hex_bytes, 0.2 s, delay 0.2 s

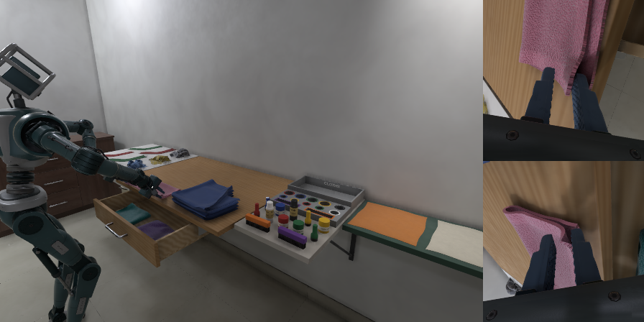R -440 553 1249, 28 72 63, -49 68 -55, 18. L -728 555 1493, 64 61 47, -41 79 -45, 20. Base. Camera 1403, 0 29 96, 100 1 0

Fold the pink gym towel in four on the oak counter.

7FE7FE76A7EE7F5810D61803807753800800800D0B800800800
